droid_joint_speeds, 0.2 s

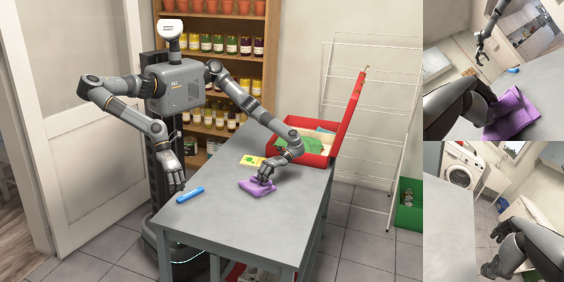R joints 74 101 -95 122 53 -42 69, 563 -384 986, 0 0 -100, 98 -19 0, 57, tips 17 10 124, 27 83 125, 6 83 125, -16 83 121. L joints 49 22 -24 45 105 -83 -91, 619 62 846, -6 -50 -86, 10 86 -50, 1, tips 17 -42 121, 25 -59 125, 6 -60 125, -13 -54 121. Torso joints 674. Base. Camera 1565 -1035 1748, -69 58 -44, 65 76 -2

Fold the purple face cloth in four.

[0.00, 0.00, 0.00, 0.00, 0.00, 0.00, 0.00, 0.41, 0.000, 0.000, 0.000, 0.000, 0.000, 0.000, 0.000, 0.000, 0.000, 0.000, 0.000, 0.000, 0.02, 0.00, 0.03, -0.05, 0.02, -0.03, -0.05, 0.88, -0.010, 0.113, 0.032, 0.005, -0.079, 0.021, 0.000, -0.044, 0.011, -0.005, -0.031, -0.005, 0.000, 0.000, 0.000, 0.00]
